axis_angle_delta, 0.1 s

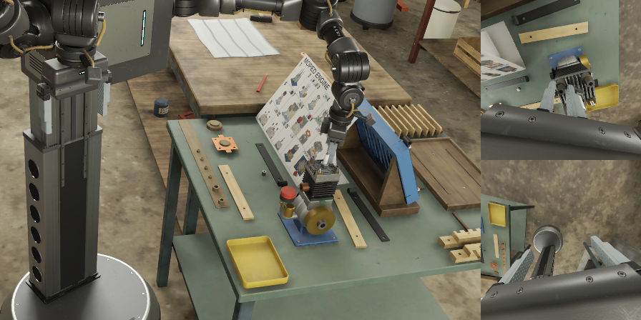R 477 -352 1391, 0 0 -100, 0 -100 0, 110. L 558 441 1046, 0 0 -100, 57 -82 0, 21. Base. Camera 1392 -956 2086, -52 63 -57, 69 71 15

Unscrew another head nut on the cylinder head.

right position: 0.0 0.0 0.0
left position: 0.0 0.0 0.1; rotation: 0.00 0.00 -1.00 30.1
base: 0.0 0.0 0.0
